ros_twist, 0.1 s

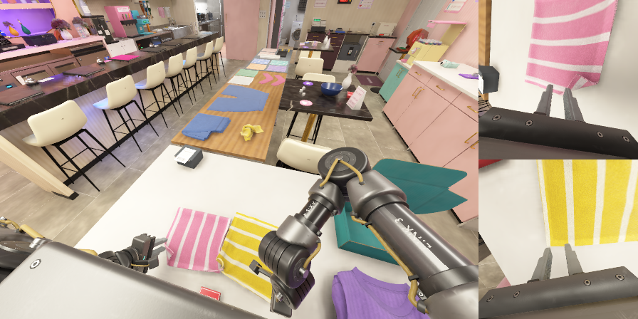R 218 -76 61, 0 0 -100, 100 -2 0, 26. L 243 349 68, 60 -11 -79, -80 -2 -60, 22. Base. Head 15 45. Camera 128 21 712, 68 18 -71, 26 -97 0

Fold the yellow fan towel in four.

right_twist: {linear: {x: 0.002, y: -0.002, z: 0.095}, angular: {x: 0.00, y: 0.00, z: 0.00}}
right_gripper: {position: 0.026}
left_twist: {linear: {x: -0.002, y: 0.001, z: 0.091}, angular: {x: 0.00, y: 0.00, z: 0.00}}
left_gripper: {position: 0.022}
cmd_vel: {linear: {x: 0.000, y: 0.000}, angular: {z: 0.00}}
head: {pan: 0.00, tilt: 0.00}
